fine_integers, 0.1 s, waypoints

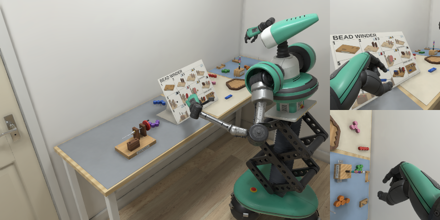R 537 -425 1077, 45 -39 -80, 66 75 1, 13, tips 15 27 125, 15 66 125, 6 43 75, -10 41 66, -21 39 60. L 378 352 932, 24 -73 -64, -82 21 -54, 16, tips 15 -25 124, 15 -69 126, 6 -43 74, -10 -40 66, -21 -39 59. Base. Camera -623 1532 1773, 65 -58 -50, -69 -72 -6
53677,-42459,107677,8999,23626,-2828,1291,1515,2686,12473,1544,6623,12523,639,4333,7462,-990,4053,6630,-2135,3928,5974,37756,35178,93209,14090,-22778,12138,1608,1539,-2522,12423,1533,-6921,12570,600,-4338,7430,-973,-4025,6598,-2147,-3890,5943,0,0,0

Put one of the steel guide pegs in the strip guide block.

53730,-42304,107750,8910,23726,-2768,1219,1519,2690,12427,1534,6580,12528,634,4331,7475,-998,4028,6588,-2102,3903,5941,37762,35224,93186,14085,-22764,12149,1559,1600,-2511,12418,1604,-6843,12564,591,-4354,7457,-982,-4080,6516,-2082,-3945,5867,1012,-7120,4
